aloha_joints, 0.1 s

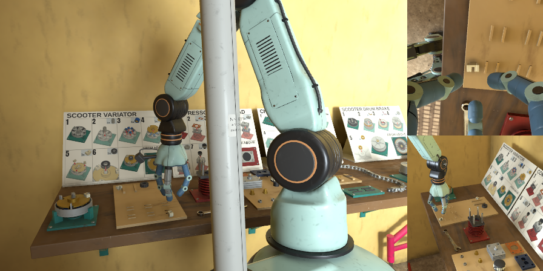R joints -27 10 129 -7 33 63, 305 165 80, 0 1 -100, 86 -51 0, 32, tips 0 -24 147, 21 12 147, -21 12 146. Torso joints 254. Base. Camera -444 421 411, 88 -42 -20, -43 -90 1
[-0.474, 0.181, 2.247, -0.125, 0.572, 1.107, 0.23, 0.000, -0.024, 0.147, 0.021, 0.012, 0.147, -0.021, 0.012, 0.146, 0.254, 0.000, 0.000, 0.000]

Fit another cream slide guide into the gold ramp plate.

[-0.469, 0.213, 2.268, -0.150, 0.521, 1.128, 0.23, 0.000, -0.023, 0.147, 0.021, 0.012, 0.146, -0.021, 0.012, 0.146, 0.254, 0.000, 0.000, 0.000]
